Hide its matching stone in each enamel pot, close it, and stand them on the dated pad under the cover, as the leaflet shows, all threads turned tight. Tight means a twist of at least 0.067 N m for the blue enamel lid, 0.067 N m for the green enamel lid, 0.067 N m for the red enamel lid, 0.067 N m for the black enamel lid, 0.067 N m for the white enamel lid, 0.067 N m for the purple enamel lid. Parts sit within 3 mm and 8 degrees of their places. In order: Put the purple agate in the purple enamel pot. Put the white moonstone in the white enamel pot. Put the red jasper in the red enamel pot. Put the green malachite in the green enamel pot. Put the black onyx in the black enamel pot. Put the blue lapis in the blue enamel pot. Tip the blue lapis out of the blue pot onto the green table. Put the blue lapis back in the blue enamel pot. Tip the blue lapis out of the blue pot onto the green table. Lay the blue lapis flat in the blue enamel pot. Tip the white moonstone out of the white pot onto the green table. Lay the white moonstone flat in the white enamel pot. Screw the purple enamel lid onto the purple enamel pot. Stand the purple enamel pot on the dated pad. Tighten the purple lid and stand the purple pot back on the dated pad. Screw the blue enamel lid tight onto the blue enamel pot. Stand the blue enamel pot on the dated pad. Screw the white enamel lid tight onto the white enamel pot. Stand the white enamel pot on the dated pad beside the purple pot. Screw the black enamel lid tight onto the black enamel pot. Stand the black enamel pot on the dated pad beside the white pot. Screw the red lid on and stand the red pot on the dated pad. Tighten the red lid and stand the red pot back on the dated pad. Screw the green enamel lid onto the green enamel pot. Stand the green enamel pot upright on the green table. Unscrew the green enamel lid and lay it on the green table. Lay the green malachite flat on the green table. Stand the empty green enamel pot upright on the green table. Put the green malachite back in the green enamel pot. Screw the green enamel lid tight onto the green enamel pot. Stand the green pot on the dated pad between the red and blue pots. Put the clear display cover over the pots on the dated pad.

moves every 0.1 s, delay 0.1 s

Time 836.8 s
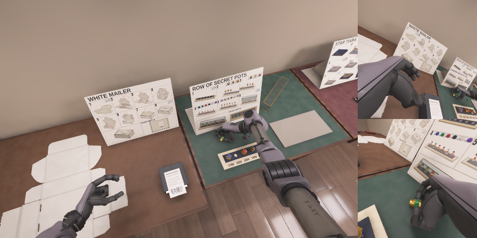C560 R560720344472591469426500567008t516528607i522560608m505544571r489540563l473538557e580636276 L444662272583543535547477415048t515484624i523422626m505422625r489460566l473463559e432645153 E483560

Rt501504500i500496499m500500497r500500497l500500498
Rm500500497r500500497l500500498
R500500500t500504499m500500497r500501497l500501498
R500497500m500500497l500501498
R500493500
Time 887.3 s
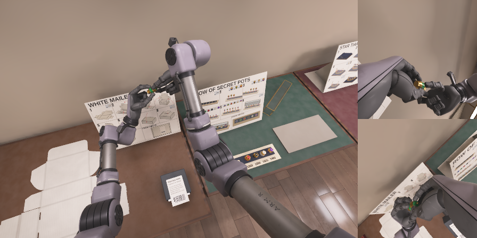C560 R475622359415547477532582548011t515534624i522561625m505560625r488543556l472540551e522615284 L469626356586456527543531415016t515468624i522437626m505439625r488458557l472460552e444631247 E483560

R500501500501499500500 L500500499499501499500t500501500i500500499m500500501
L501500500498501499500m500499500
R500500500502499501500 L501500500498501500500t500501500i500499500
R500500500507497502500 L501500500495503499500t500501500m500499500
R500500500513494503500 L500500500490505497500t500503500i500497500m500497500
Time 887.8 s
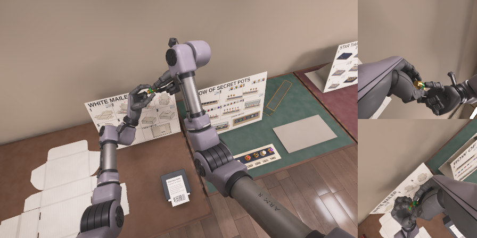C560 R475622359415547477531581550011t515534624i522561625m505559625r488543556l472540551e522615284 L469626356586456527542528414019t514470625i522435625m505437625r488458556l472460551e445631247 E483560

R500501499519491505500 L500500499485507496500t500505500i500495500m500494500r500501503l500501502
R500500499524488507500 L500500499482508495500m500494500r500501505l500501504
R500501499528486508500 L499499500479510494500i500498500m500497500r500502506l500501505
R500500500532485509500 L499499501476511493500i500501500r500501506l500501505
R500501500535484510500 L499498501473512493500i500501500r500501505l500501504
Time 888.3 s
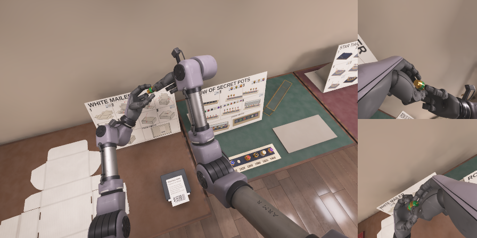C560 R475622358414547479510556582011t516534624i522561625m505559625r488543556l472540551e524624277 L469626356586458527528497404029t514474624i522430625m505431625r489460562l473461555e449637240 E483560

R501501500537482511500 L500499500471513492500l500501503
R501501499539481511500 L500499501470514492500
R501500500541481512500 L500499501469515491500t501500500
R500500500541481512500 L499499501469515491500
R501501501540480512500 L499500501469515492500
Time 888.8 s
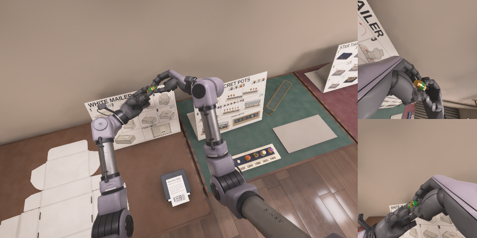C560 R475622358412544482474489596011t516534624i522561625m505559625r488543556l472540551e536635269 L469625356587459527501447415029t515475625i522431625m505431625r489460566l473463559e451636241 E483560

R501501501539480512500 L499499502470515492500
R501501501538481512500t501518494 L500499502471514492500
R501501501536482511500 L499499501472513493500
R501500501534484510500 L499500500474513494500
R501499501530485509500 L500499501477512494500
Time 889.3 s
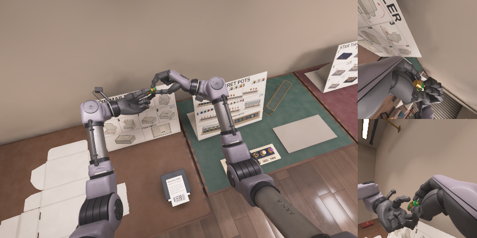C560 R475623358411541481456429555011t515534624i522561625m505560625r488543556l472540551e549633277 L468625357588461526475414456029t515475625i522431625m505431625r489460566l473463559e445627251 E483560

R500499501527486508500 L500499501480510495500
R501499501522488507500 L500500500484508496500
R501499500517491505500t502517494 L500500500488506497500
R500499500510495503500 L500500500493504498500
hold
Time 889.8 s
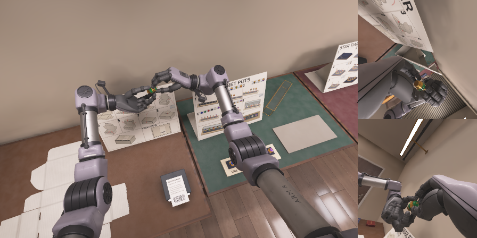C560 R475623359410538480459410513011t515534624i522561625m505559625r488543556l472540551e549619291 L468625357589461525463408488029t515475625i522431625m505431625r489460566l473463559e439615260 E483560

R500500499500499500500
hold
hold
hold
R500500500499500500500 Lt500496500i500504500m500503500
L500501501501499500500t500495500i499506500m500504500
